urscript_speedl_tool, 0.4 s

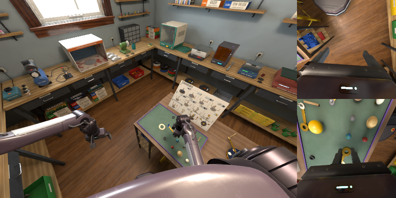R 213 756 309, -1 100 0, -47 -1 -88, 27. L -330 715 250, 0 100 0, -97 0 -26, 110. Base. Camera 854, 0 75 67, 100 0 0

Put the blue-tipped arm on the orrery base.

speedl(in_tool([0.169, -0.038, -0.037, 0.01, 0.00, 0.68]), a=5) # right
rq_move(255) # right
speedl(in_tool([0.000, 0.000, 0.000, 0.00, 0.00, 0.00]), a=5) # left
rq_move(0) # left
set_base([0.000, 0.000, 0.000])
